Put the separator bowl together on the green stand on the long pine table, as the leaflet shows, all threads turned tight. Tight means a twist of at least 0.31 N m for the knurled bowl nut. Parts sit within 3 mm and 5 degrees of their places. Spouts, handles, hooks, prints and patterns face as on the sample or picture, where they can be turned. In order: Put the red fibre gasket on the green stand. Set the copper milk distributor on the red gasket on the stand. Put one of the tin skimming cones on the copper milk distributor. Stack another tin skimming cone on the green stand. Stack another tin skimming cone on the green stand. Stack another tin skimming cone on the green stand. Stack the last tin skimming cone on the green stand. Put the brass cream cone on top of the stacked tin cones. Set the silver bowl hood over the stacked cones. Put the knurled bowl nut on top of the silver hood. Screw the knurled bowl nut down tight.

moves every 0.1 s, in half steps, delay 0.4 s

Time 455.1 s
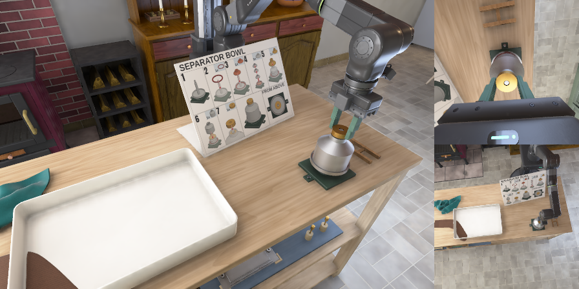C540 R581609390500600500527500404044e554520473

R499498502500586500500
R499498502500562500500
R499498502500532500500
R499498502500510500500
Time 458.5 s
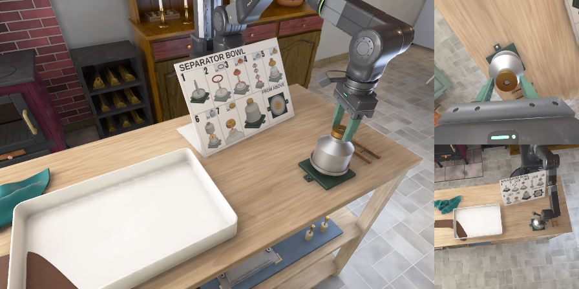C540 R581609389500600500471500596056e554520473

R499498504500390500500
R499498502500394500482
R499498502501414498500
R498498501501440498500
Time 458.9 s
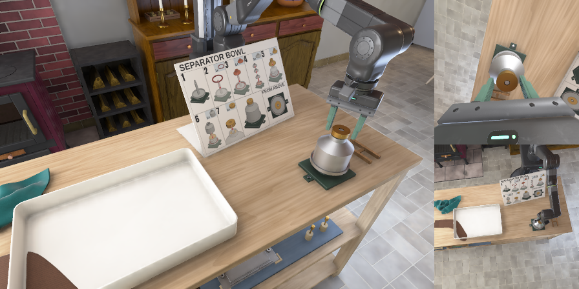C540 R581609389500600500410500543056e554521473

R498498501500468500500
hold
hold
hold
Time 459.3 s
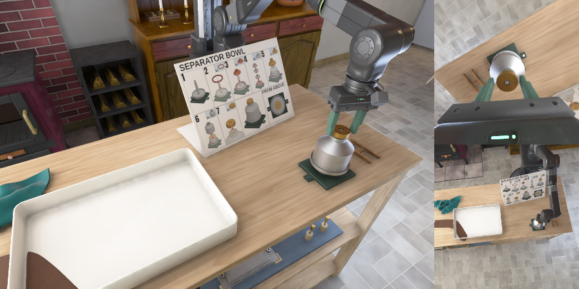C540 R581609389500600501403500477043e554521473

R499498502500500500492
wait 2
R499498502500522500500
R499498502500550500500
R499498502500576500500
R499500502499598502500
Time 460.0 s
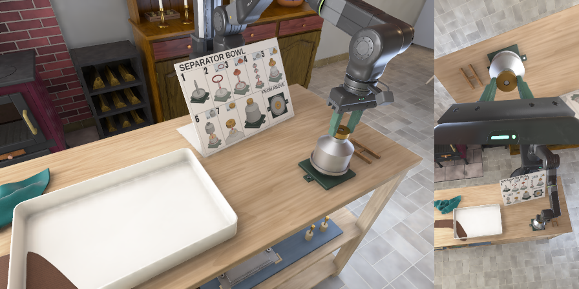C540 R581609389500600501403500475043e554521473

R499500502499608502500
R499500502499608502500
R499498502499608502500
R499498502499610502500
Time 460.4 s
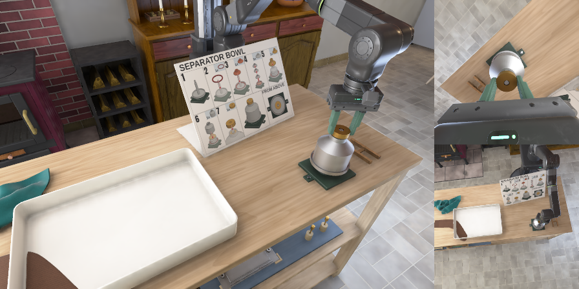C540 R580609389500600500404500529043e554520473

R499498502499610502500
R501498502502610501500
R501498502502610501500
R501498502502608501500
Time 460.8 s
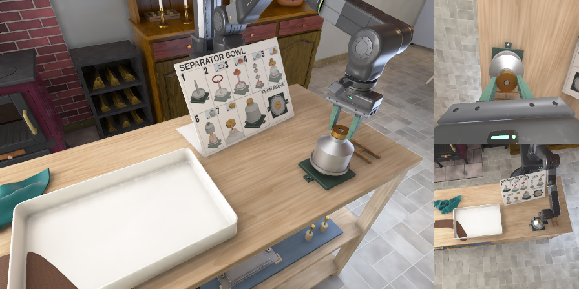C540 R580609390501600500456500590043e554520473

R499498502502608501500
R500498500502610501500
R500498500500610500500
R500498500500610500500
